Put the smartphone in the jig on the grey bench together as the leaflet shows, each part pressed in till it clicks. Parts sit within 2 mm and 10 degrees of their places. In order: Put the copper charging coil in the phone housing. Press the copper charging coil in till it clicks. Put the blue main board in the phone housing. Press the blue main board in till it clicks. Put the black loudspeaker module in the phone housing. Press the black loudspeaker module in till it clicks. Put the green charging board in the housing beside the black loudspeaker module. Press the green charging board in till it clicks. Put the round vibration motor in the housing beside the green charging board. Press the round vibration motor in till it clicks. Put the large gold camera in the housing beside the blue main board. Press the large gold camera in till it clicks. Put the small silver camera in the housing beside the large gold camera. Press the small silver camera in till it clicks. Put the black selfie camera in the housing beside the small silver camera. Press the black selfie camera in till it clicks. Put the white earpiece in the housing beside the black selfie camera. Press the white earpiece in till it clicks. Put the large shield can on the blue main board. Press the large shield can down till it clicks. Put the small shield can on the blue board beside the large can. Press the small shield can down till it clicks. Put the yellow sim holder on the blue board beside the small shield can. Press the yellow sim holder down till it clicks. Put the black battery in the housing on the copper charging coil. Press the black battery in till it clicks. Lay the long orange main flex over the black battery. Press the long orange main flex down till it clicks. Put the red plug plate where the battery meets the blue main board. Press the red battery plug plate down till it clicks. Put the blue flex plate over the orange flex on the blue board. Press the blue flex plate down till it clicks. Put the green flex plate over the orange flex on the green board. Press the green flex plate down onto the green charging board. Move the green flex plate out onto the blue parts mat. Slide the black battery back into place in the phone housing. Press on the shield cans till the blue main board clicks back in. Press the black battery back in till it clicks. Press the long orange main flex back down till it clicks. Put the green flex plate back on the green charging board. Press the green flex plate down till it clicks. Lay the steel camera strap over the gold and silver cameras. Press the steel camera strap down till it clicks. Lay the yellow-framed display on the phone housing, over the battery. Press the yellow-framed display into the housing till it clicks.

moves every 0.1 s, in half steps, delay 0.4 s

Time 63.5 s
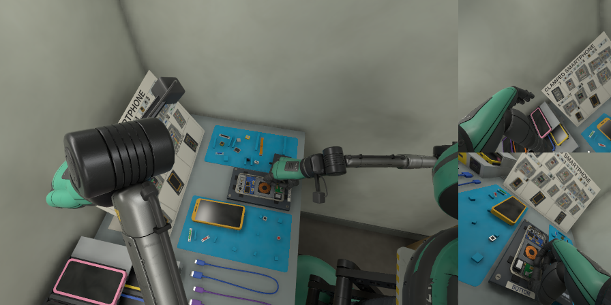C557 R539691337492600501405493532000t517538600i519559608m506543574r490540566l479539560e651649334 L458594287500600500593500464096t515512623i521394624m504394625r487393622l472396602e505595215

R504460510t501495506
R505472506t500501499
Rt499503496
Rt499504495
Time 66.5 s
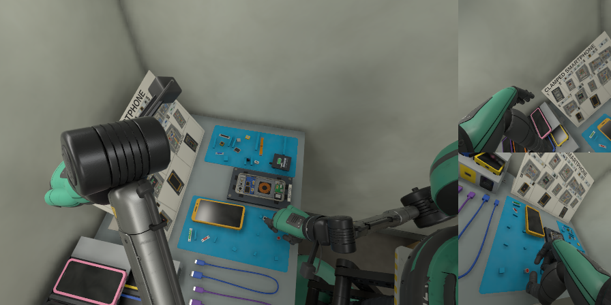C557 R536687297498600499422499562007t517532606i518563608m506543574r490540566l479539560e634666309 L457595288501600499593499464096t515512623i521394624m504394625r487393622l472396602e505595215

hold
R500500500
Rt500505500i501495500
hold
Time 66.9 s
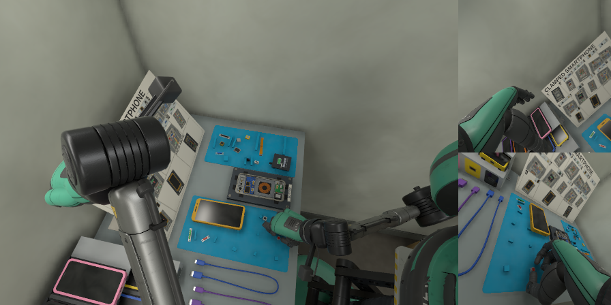C557 R535692296498600499420499560007t517532606i518563608m506543574r490540566l479539560e635666310 L457595288501600499593499464096t515512623i521394624m504394625r487393622l472396602e505595215

Ri500495500
Ri500495500
Rt500497500i500499500
Rt500499499i500498498m500500499r500500499l500500499
Rt501501498i501497498m500500497r500500497l501500497
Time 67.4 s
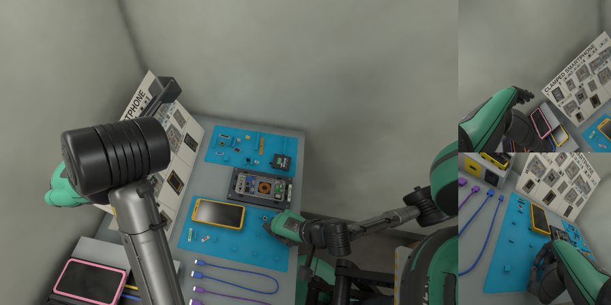C557 R535693296498600499420499560002t517535606i519559608m506543574r490540566l479539560e635666310 L457595288501600499593499464096t515512623i521394624m504394625r487393622l472396602e505595215

Rt501504498i501496498
R500496500m500500497r500500497
R500490500m500500497r500500497l500500498
R502476509t500503499m500500497l500500498
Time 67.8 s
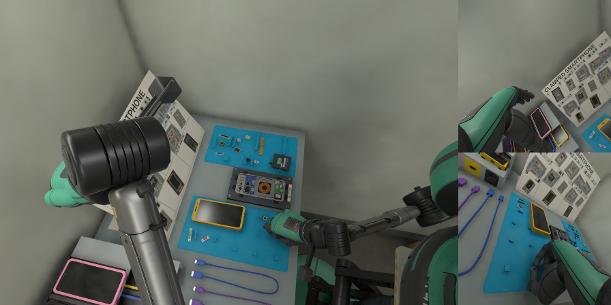C557 R535693296498600499420499560001t517534606i518557608m506543574r490540566l479539559e635666310 L457595288501600499593499464096t515512623i521394624m504394625r487393622l472396602e505595215

R504458526i500496499m500500497r500500497l500500498
R507456550500498500500m500500497l500501498
R512474574
R516490590500498500500t500503499i501498499m500501498r500501499l500501499
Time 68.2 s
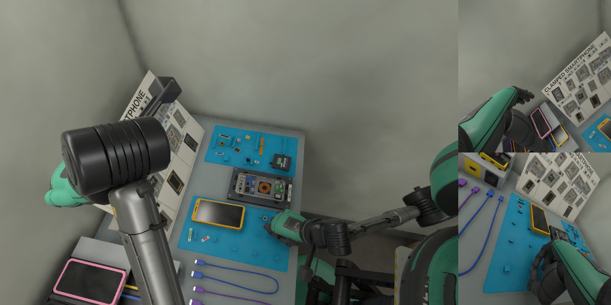C557 R535692296498600499420499560000t518535606i519556607m507544570r490540562l479539556e635666310 L457595288501600499593499464096t515512623i521394624m504394625r487393622l472396602e505595215

R517496595500498500500t500502499m500501500r500502500e537472550
R516498593t500503499
R516500593500498500500t500504499i500497498m500500501
R513506587i500496498
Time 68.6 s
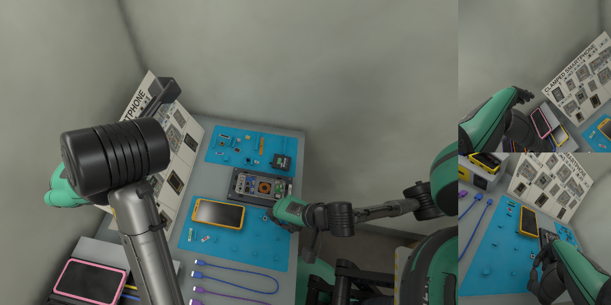C557 R537685306498600499420499560000t518535606i519555608m507544567r490540559l479540554e637665314 L457595288501600499593499464096t515512623i521394624m504394625r487393622l472396602e505595215

R512514577501498501500m500500499r500500499
R509518559l500501499
R506516537t501505498m500500498
R503512519r499501499
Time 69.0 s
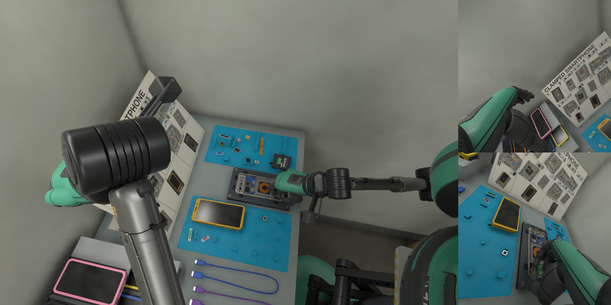C557 R541685326499600498419500559000t518535606i519555608m507545566r490542559l478540553e644659324 L457595288501600499593499464096t515512623i521394624m504394625r487393622l472396602e505595215

hold
Rt500503498i501497498
Rm500500502r500499501l501499501
Rr500499502l501499502
